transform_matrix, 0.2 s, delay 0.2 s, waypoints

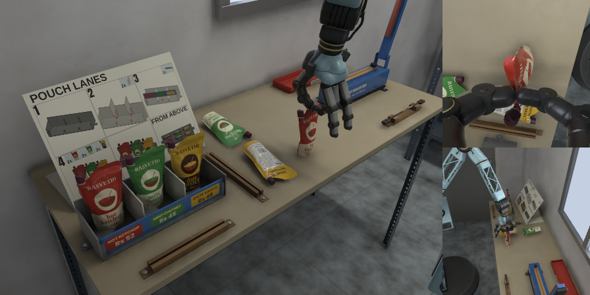R 575 -236 152, 14 -3 -99, -97 21 -14, 0, tips 0 -13 157, 30 103 173, 0 9 159, -30 103 173. Base. Camera 197 632 642, 52 -64 -56, -78 -63 0
matrix: -0.207 -0.969 0.137 0.575 -0.978 0.205 -0.026 -0.236 -0.003 -0.139 -0.990 0.152; gripper: 0.000; thumb: 0.000 -0.013 0.157; index: 0.030 0.103 0.173; middle: 0.000 0.009 0.159; ring: -0.030 0.103 0.173
base: 0.000 0.000 0.000

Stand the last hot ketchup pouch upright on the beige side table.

matrix: -0.208 -0.969 0.135 0.575 -0.978 0.206 -0.025 -0.236 -0.003 -0.137 -0.991 0.153; gripper: 0.021; thumb: 0.000 -0.024 0.158; index: 0.030 0.122 0.160; middle: 0.000 0.022 0.160; ring: -0.030 0.122 0.160
